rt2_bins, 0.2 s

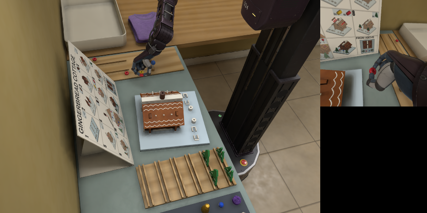R 526 -14 950, 5 46 -89, 75 -61 -27, 8, tips 15 25 90, 15 52 91, 5 38 54, -9 35 48, -18 35 44. Base. Camera 702 751 1750, -20 -58 -79, -96 27 5

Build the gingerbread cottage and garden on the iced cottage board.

0 124 147 133 142 139 105 255 128 128 128 128 128 128 128 128 128 128 128 128 128 128 128 128 128 128
